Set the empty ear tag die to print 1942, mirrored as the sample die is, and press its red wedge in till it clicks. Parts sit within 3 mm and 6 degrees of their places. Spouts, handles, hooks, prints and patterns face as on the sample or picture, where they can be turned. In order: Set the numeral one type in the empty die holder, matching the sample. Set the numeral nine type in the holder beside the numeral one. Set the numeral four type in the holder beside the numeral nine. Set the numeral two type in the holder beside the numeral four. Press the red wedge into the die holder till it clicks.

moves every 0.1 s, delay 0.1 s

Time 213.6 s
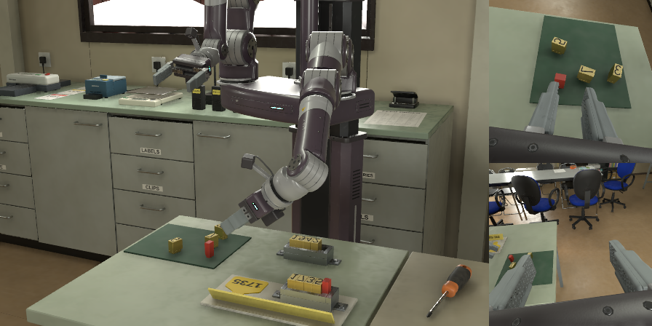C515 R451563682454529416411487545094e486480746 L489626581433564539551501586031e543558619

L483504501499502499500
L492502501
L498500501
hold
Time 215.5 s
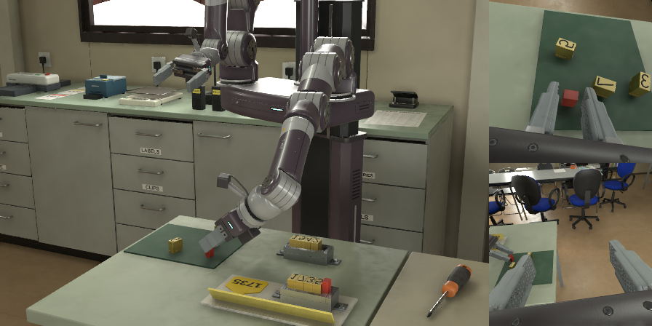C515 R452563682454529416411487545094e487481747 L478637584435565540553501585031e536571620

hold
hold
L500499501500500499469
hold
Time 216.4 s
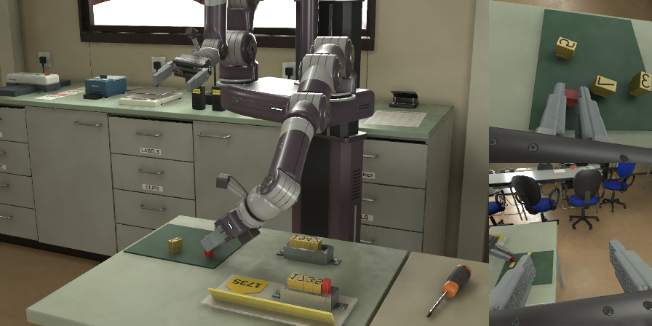C515 R451563682454529416411487545094e486480746 L478636583435565540553501585017e536570620

L502471502499499501500
L507465501498499501500
L522472500498499501500
L537483499498499501500
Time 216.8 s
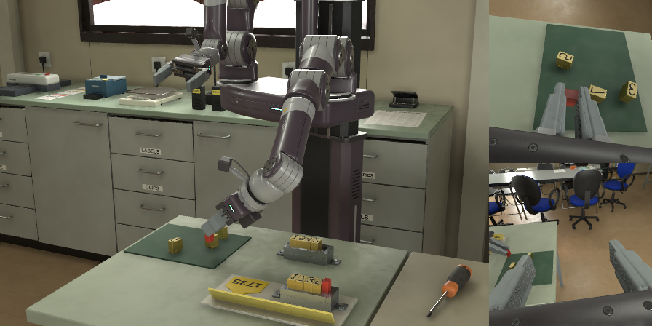C515 R451563682454529416411487545094e486480746 L480626583434565537551503586017e536556619

L546492498497499501500
L548497497497499501500
L549499497497498501500
L549499498497498501500
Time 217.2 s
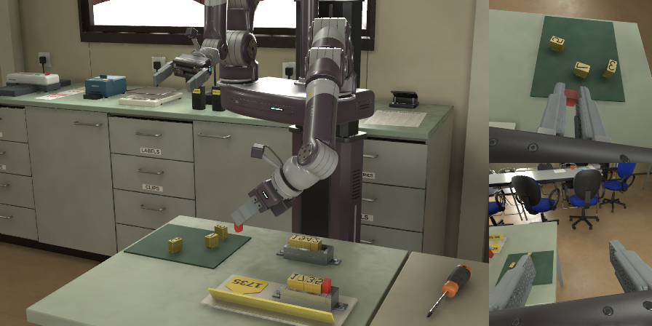C515 R452563682454529416411487544094e486480746 L498622582432565533549507587017e547546619

L548499498497499501500
L548499498497499501500
L548500497497498501500
L547502498497498501500
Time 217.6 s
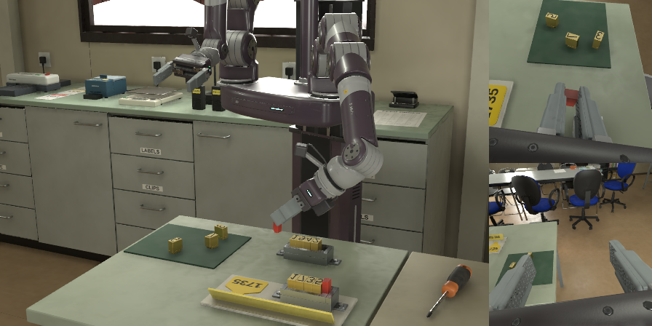C515 R452563682454529416411487544094e486480746 L519622580430565528546512588017e560544619

L542503498497498501500
L536504498497498501500
L527503499497498501500
L518502499497498501500
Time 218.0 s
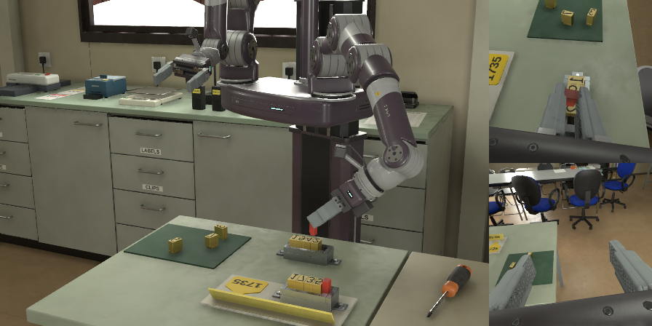C515 R452563682454529416411487544094e486480746 L539624578427565522543518589017e572546620

L509501500
hold
hold
hold
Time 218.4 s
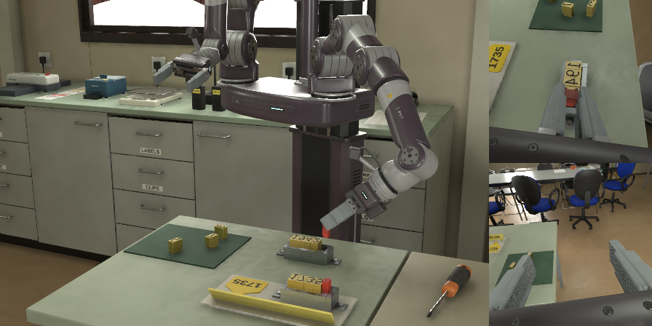C515 R452563682454529416411487545094e486480746 L542624578426565520541519589017e574546621

L498502502
L497506502500500501500
L497508502
L497508502
L497508502
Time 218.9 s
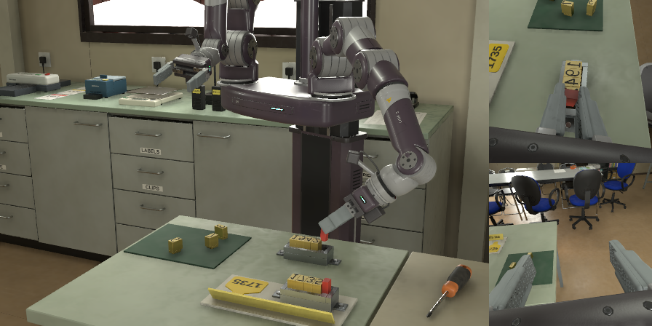C515 R452563682454529416411487545094e486480746 L541627578426564520541520589017e574549620

L498508502
L499506501
L500504501
L501502503
